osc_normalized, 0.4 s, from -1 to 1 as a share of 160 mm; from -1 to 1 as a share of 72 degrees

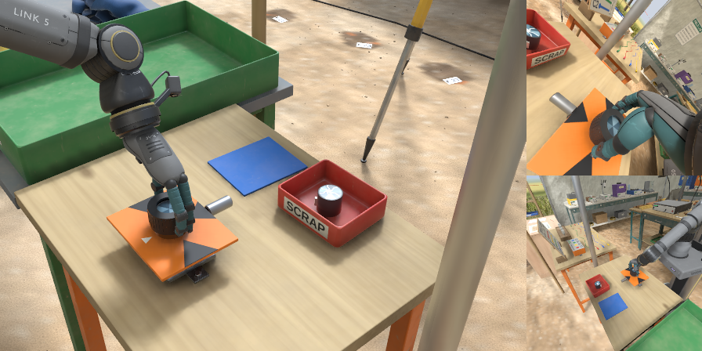R 469 93 77, 0 0 -100, 17 -99 0, 65, tips 13 1 105, 17 78 106, 4 78 106. Base. Camera 332 -520 616, 32 72 -61, 92 -40 1

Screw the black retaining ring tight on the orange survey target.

[-0.006, 0.002, -0.001, -0.001, 0.008, 0.612, -0.61, 0.000, 0.000, 0.000, 0.000, 0.000, 0.000, 0.000, 0.000, 0.000, 0.000, 0.000, 0.000]
